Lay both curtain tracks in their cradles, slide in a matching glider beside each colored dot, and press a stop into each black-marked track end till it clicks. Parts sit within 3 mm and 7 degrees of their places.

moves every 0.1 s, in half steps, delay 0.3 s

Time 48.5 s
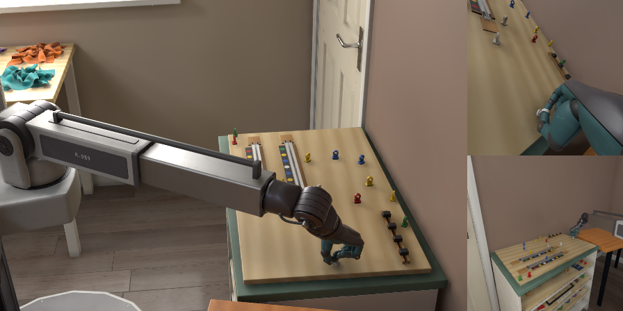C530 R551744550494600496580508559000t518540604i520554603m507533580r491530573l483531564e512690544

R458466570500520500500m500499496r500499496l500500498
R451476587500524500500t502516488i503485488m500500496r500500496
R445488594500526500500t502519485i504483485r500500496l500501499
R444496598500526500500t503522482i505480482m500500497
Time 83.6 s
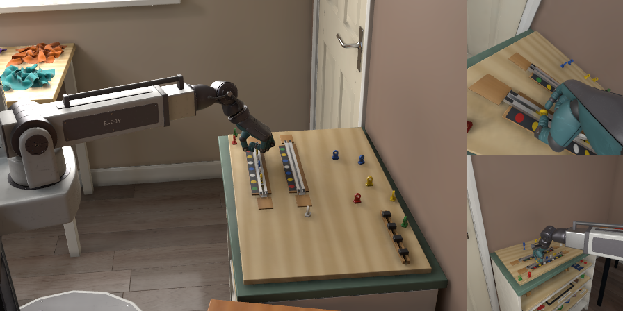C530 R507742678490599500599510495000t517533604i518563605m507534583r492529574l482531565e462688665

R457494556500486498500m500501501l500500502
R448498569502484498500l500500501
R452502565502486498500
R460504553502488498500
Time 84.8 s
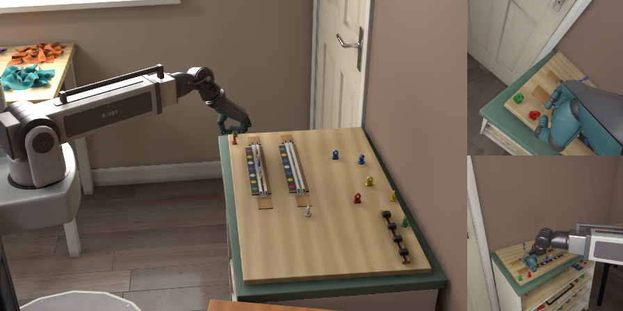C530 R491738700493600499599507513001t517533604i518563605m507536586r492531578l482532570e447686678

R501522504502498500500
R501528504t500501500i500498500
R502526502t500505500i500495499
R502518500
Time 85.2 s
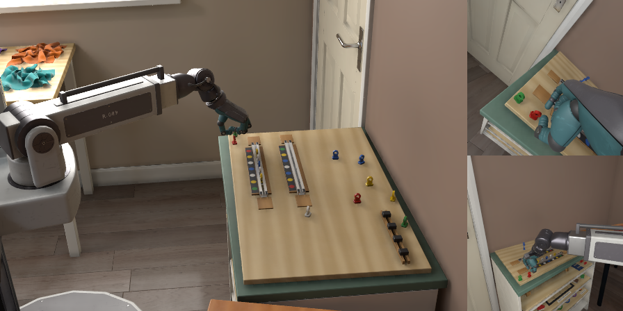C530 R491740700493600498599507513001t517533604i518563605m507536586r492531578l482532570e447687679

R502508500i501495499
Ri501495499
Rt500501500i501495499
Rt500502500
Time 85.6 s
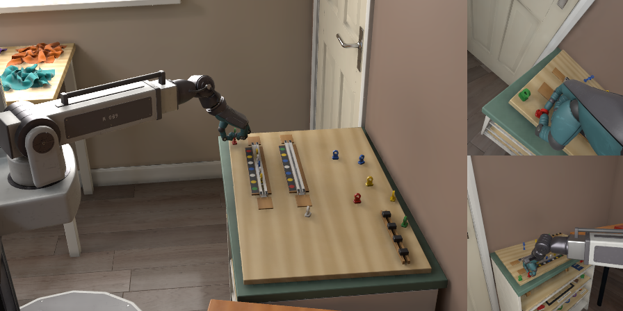C530 R491745701493600499599507514000t517537604i519559604m507536586r492531578l482532570e447691679

Rt500499499i500499499
Rt502511492i503489492m500499498r500499497l501500499
Rt504522482i505480481m500498496r500499496l501499496
Rt505528475i507476474m500498496r500499496l502499496
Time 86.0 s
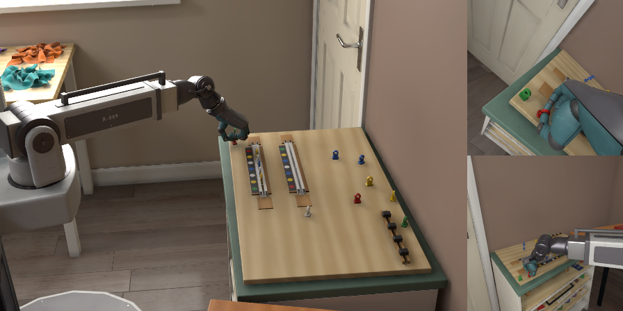C530 R491745701493600499599507514000t517539604i520554603m507536586r492531578l482532570e447691679

R502498498m500498496r500499496l502499496
R502490498t505529474i507476473m500498496r500499496l502500496
R502480500m500499496r500499496l501499496
R506464499t505529473m500499496r500499496l501499496
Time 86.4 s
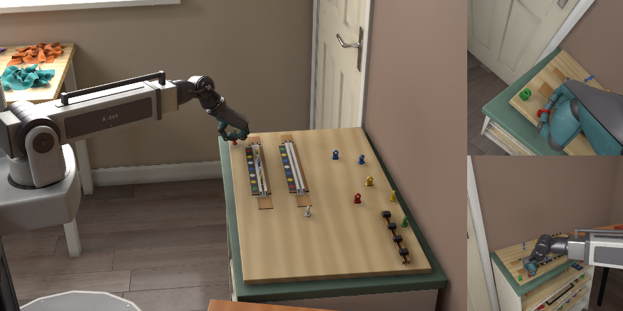C530 R491745701493600499599507514000t518540603i520553602m507534583r492530575l483531567e447691679

R512454498500502502500i507475472m500499496r500499496l500499496
R528460500500508502500t505528473m500499496r500499496
R545474502500514500500m500499496r500499496
R557492503500518500500m500500496r500500496l500501498
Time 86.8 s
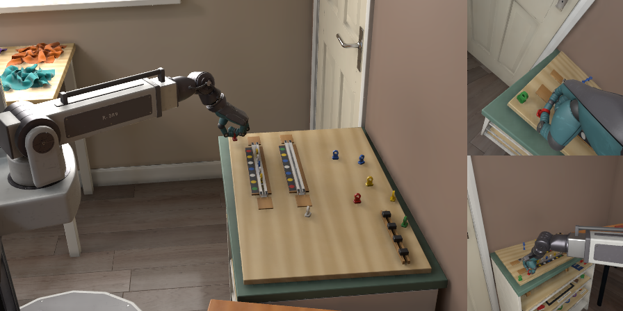C530 R491741701493600499599507514000t518540603i520554603m507533578r492529571l484530562e448687679

R561508504500518500500
R545524504500514500500
R524534501500508500500m500501498r500500497
R510534499
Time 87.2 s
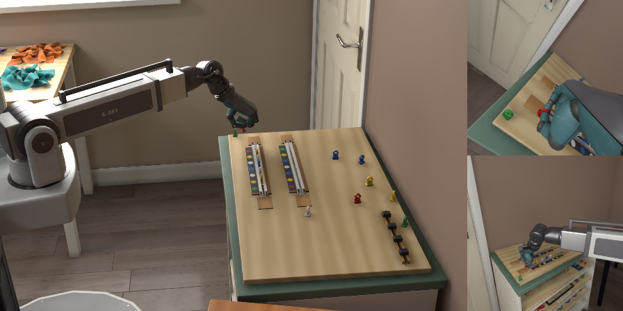C530 R499735702492600500600508505000t518540604i520554603m507532573r492528567l483530558e456682682

R504526499
R502512498
hold
hold
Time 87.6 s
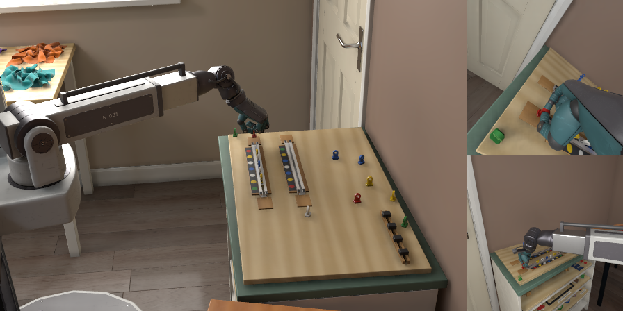C530 R506741702492600501600508498000t518540604i520554603m507533571r492528565l483531557e462688685

R502500500
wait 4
R501504496502500502500
R501508492506500503500
R500508486506498503500
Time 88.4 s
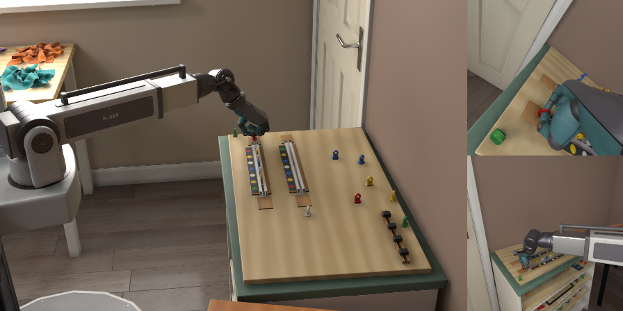C530 R506743702492600501600508498000t518540604i520554603m507533570r492528564l483531557e462689685

R501506480504498503500
R502504471502500502500
R504502465
R504500467
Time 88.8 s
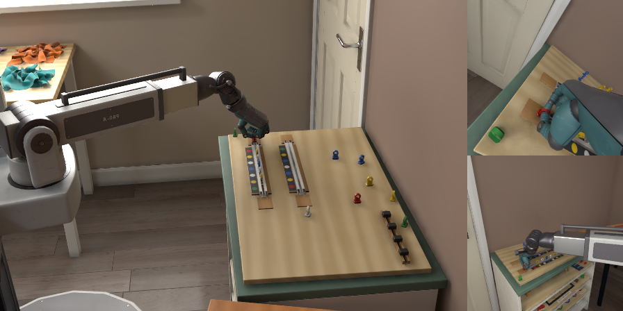C530 R506744701491599504600509499000t518540604i520554603m507533570r492528564l483531557e462690682

R503500475
R502500488
hold
R502500498
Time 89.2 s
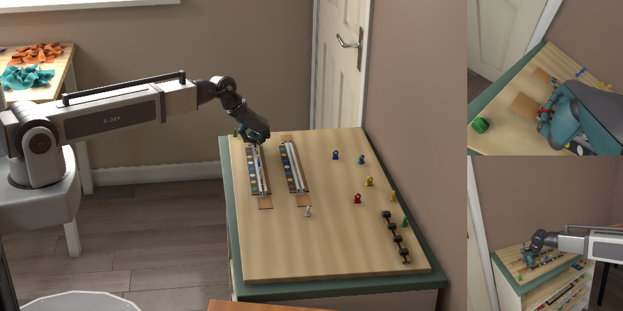C530 R506745694490599505599510499000t518540604i520554603m507533570r492528564l483531557e462690676

hold
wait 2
R502500488500502500500
R503500475
R502500471500502500500
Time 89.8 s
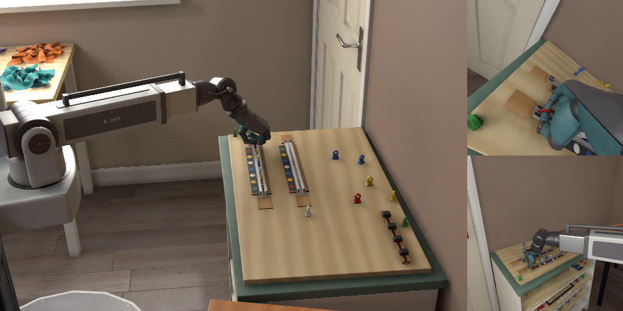C530 R506745693490599504599510499000t518540604i520554603m507533570r492528564l483531557e462690675

R501500476500502500500
R502500484500502500500
hold
hold
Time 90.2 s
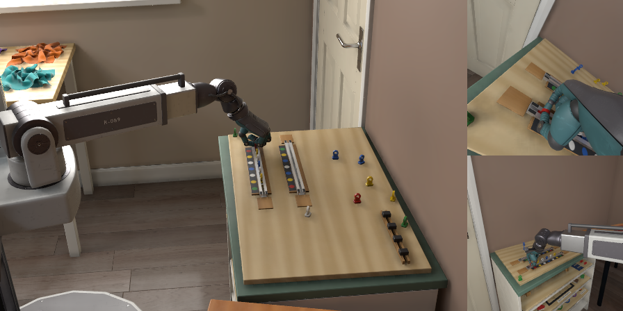C530 R507745689490599505599510498000t518540604i520554603m507533570r492528564l483531557e462690671

hold
Rt502516488i503484487r500500499
Rt500501500i500501500r500501500
Rt500499500i500501500r499500500
Rr500500499
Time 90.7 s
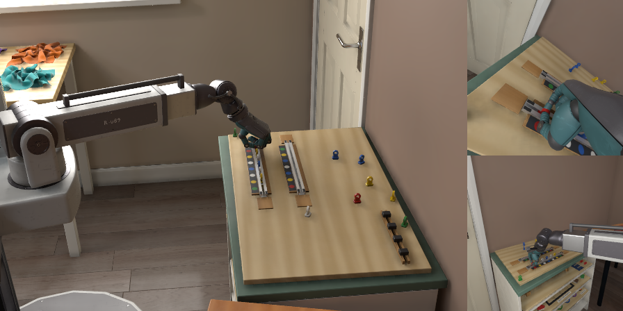C530 R507745687490599505599510497000t518540604i520554603m507533570r492528564l483531557e462690670

Rt500498500i500501500r500500499
Rt500498501
Rt500495500i499505501m500500501r500500501l500500501
Rt500494501i498507501m500501508r500500505l500500502
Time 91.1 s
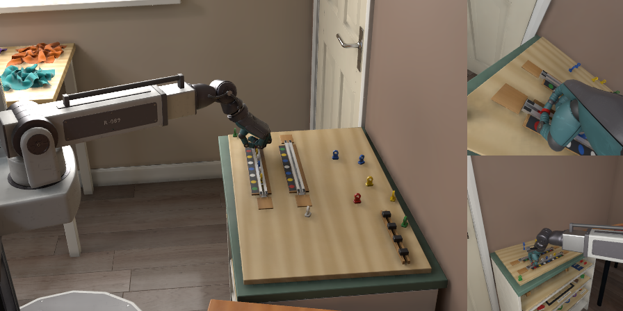C530 R507745687490599505599510497000t518539604i520555603m507533570r492528565l483531557e462690670

Ri499506501m500501511r499502509l500500509
Rt500499500m500502510l499501507
Rt500500499m499502505r499502507l499501507
Rm499502504r500501503l499501504
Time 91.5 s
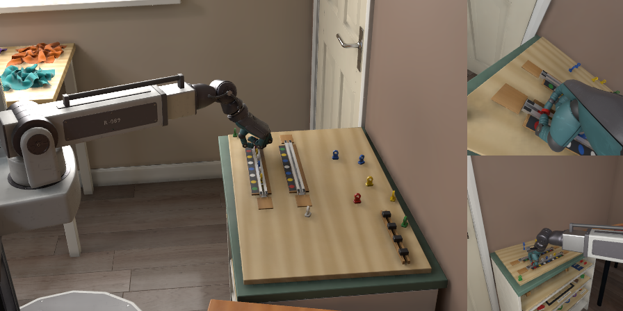C530 R507745687490599505599510497000t518535604i519560604m507533573r493528566l483531558e462690670

R502494500r500501503l500501505
R502484500m500501503l500501504
R500476500
R497472504500502500500m500501502r500500501
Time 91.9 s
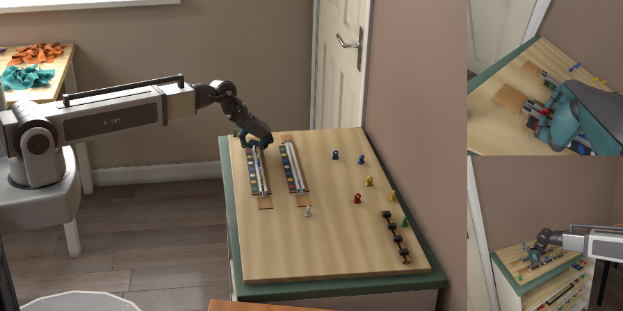C530 R507745687490599505599510497001t518533604i519563605m506535583r492531576l482532566e462690670

R488476518500506500500
R477482537498512500500
R463490559498516500500m500500501
R453496577496522499500
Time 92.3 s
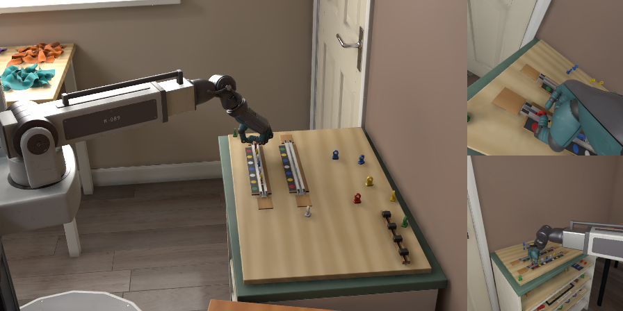C530 R506740687490599505599510496001t518533604i519563605m506536586r492531578l482532570e461686671

R452500579496522499500
R456504568496520499500
R468506550498516500500
R480506533500510500500
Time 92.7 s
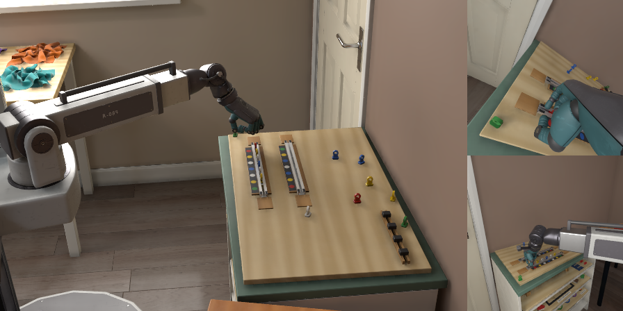C530 R498737700492600504598509483001t518533604i519563605m506536587r492531578l482532570e454684684

R490504517500504502500
hold
hold
hold
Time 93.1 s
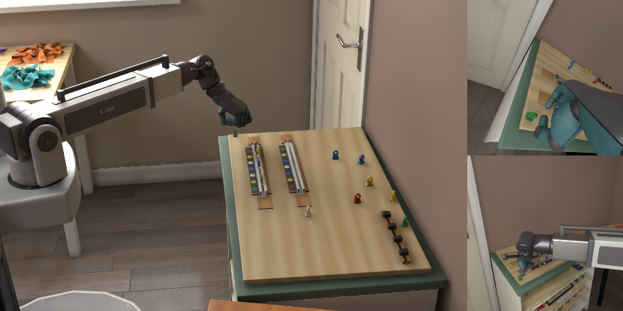C530 R491738712494600502596507471001t518533604i519563605m506536587r492531578l482532570e448685698

R502506502500496500500
R503512506500492500500
R503522506500488500500
R503528506500488500500t500501500i500499500
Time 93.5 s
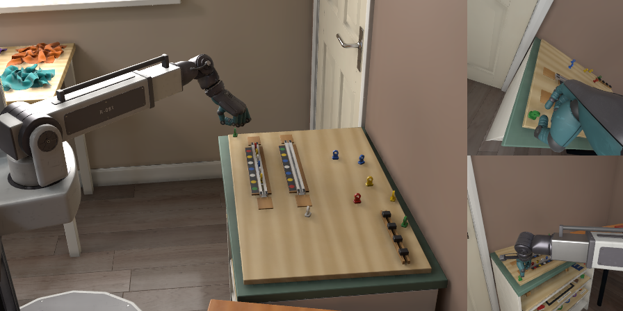C530 R490738712493600502595508471001t518533604i519563605m506536587r492531578l482532570e448685699

R502526504500492500500t500505500i500495499
R502520502
R502510498i501495499
Ri501496499
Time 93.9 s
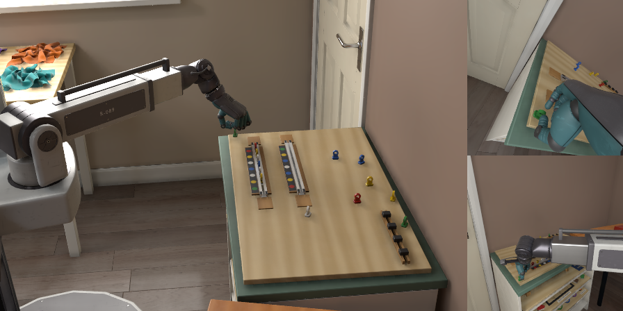C530 R490743714493600501597507478001t518533604i519563605m506536587r492531578l482532570e448689698

Rt500501500i501496499
Rt500502500i501496499
Rt500503500i500497499
Rt500504497i500495497m500500499r500500499
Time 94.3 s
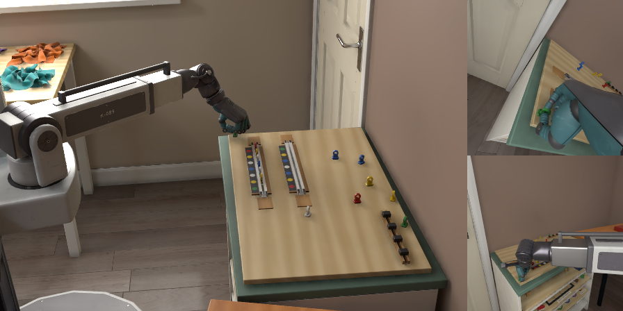C530 R491746714493600501598507480000t518538604i519557603m506536587r492531578l482532570e448691698

Rt502516488i503485488m500499496r500499496l501499497
Rt504526477i506478478m500498496
R502498500t505528474i507476474m500498496r500499496l502499496
R502490500t506529473i507475473m500498496r500499496l502500496
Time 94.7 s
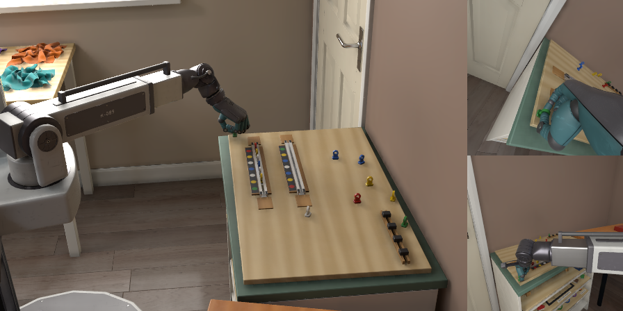C530 R491746714493600501598507480000t518539604i520554603m506536587r492531578l482532570e448691698

R502478498m500498496r500499496l502500496
R503462490i507475472m500499496r500499496l501499496
R505452479m500499496r500499496l500499496
R510454454500498500500m500499496r500499496l500499496
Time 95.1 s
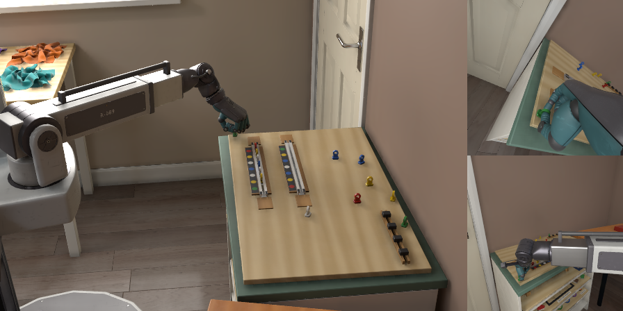C530 R491745714493600501598507480000t517541604i520554603m506534582r492530574l483531565e448691698

R517462427500496500500m501499496r500499496
R520474407500494500500m501499496r500499496l501500498
R523486394500494500500
R524494390500494500500m500500497r500500497l500501499
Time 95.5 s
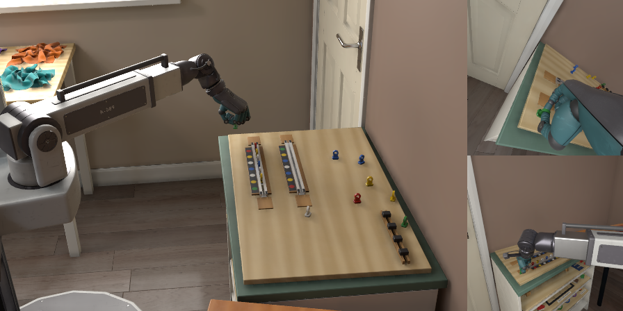C530 R492735709493600501598507480000t517541604i520554603m506533577r492529569l483530560e449683694

R526498388500494500500
R526498388498494500500
R524500388498496500500m500501498r500501498
R524500390498496498500
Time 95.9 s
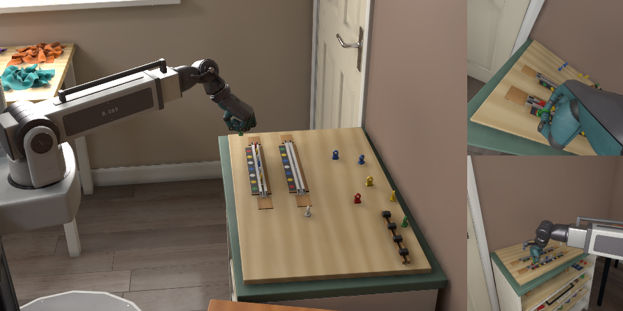C530 R496731687492600502599508485000t517541604i520554603m507532572r492528566l484530557e451680673

R524500390500494498500
R524500390500494500500
R524502388498494500500
R526504388498494500500
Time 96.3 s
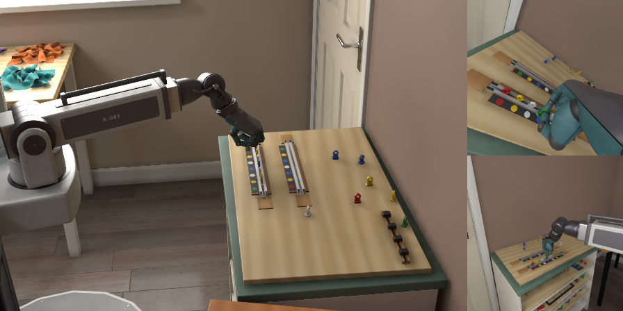C530 R501731662493600501599508489000t517541604i520554603m507533570r492529565l483531557e454680652

R524508390498496500500
R523516398498496500500
R521524411498496498500
R514536436
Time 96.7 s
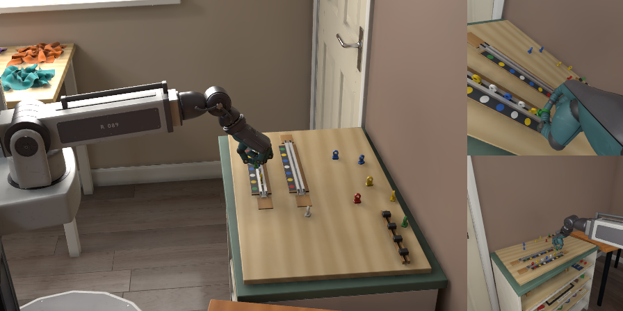C530 R506732637492600501600508494000t517541604i520554603m507533570r492529564l483531557e458680631

R507544463500498500500
R504538483
R503526496
R502514502
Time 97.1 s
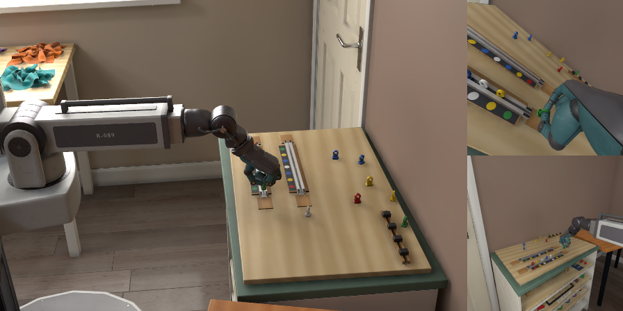C530 R510737618493600500600507497000t517541604i520554603m507533570r492529564l483531557e462684616

hold
hold
hold
hold
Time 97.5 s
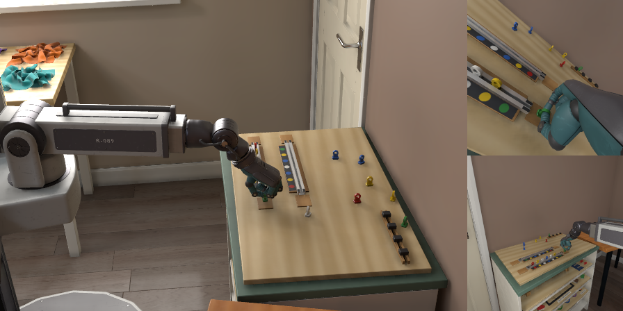C530 R511743616492600501600508498000t517541604i520554603m507533570r492529564l483531557e462689614

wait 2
R501504504498500502500
R499508510497502504500
R500508518
R501506524
R500504530
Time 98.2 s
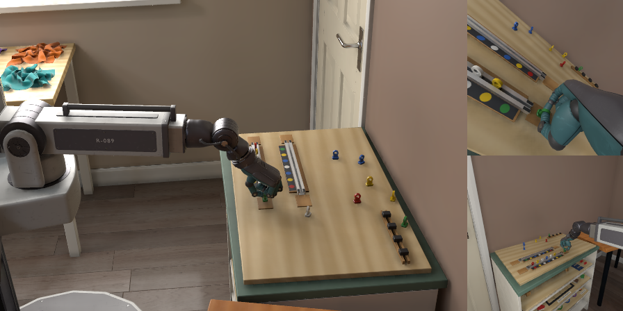C530 R511743617492600500600508498000t517541604i520554603m507533570r492529564l483531557e462689614

R498502533
R500502528
R501502522
R500500512
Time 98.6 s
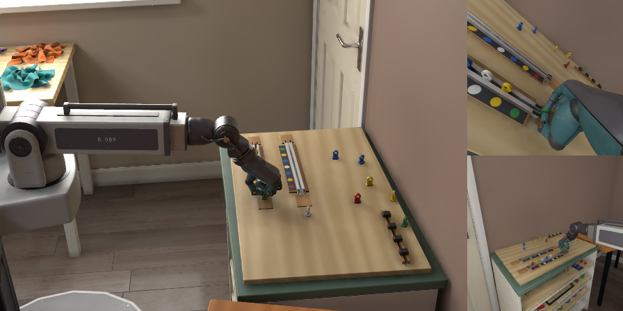C530 R511745622491600499600509497000t517541604i520554603m507533570r492529564l483531557e463690619

hold
R502502500
hold
hold
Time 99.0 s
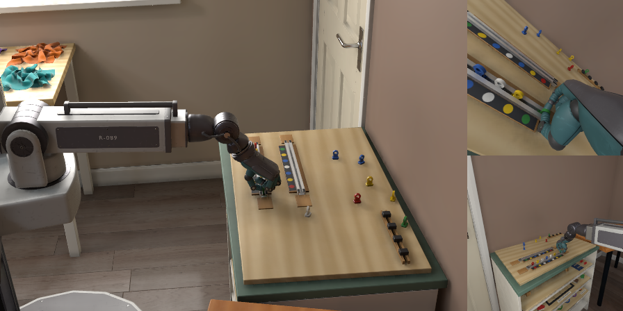C530 R510745627491600499600509497000t517541604i520554603m507533570r492529564l483531557e462690623

R501502504
R502502512500502502500
R501502522
R500502528500502500500
R499502524
